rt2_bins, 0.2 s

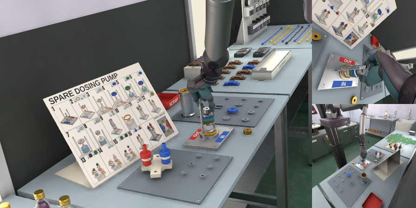R 488 1 914, -12 -29 -95, 92 -39 0, 12, tips 12 27 124, 16 64 125, 6 44 70, -10 41 62, -21 40 56. Base. Camera -13 1120 1369, 50 -80 -32, -86 -49 -13

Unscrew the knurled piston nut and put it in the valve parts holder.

0 128 127 128 130 127 151 255 128 129 128 128 126 127 128 128 126 128 128 127 128 128 127 128 128 128
